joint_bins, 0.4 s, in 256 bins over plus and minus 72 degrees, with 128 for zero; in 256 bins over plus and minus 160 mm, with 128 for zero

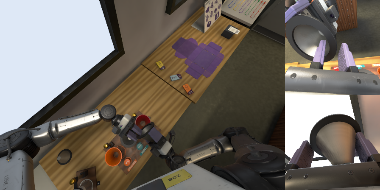R joints 1 40 -86 134 -95 -63 14, 221 -54 415, 90 40 18, 5 30 -95, 90. L joints 63 32 -104 111 142 -55 -131, 235 0 393, -80 -57 -21, -41 77 -49, 29. Torso joints 639. Base. Head -20 69. Camera 213 -19 962, 34 -12 -93, -34 -94 0

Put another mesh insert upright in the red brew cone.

128 128 128 128 128 128 128 236 128 128 128 128 128 128 128 71 128 128 128 128 128 128
